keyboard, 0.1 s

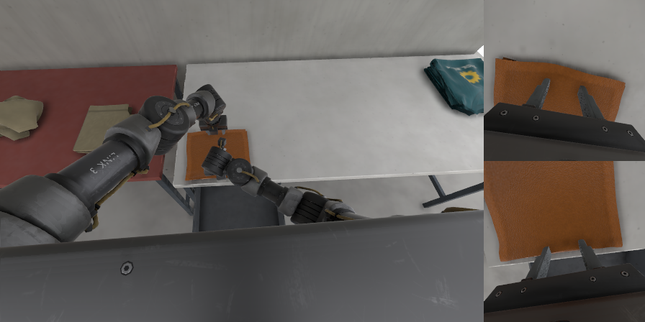R -79 728 344, -2 95 31, 99 -2 13, 54. L -116 737 543, -1 97 25, 100 0 5, 55. Base. Camera 1582, 0 88 47, 100 0 0

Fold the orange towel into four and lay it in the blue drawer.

R> a5 f4 w4 k1 e1 L> f2
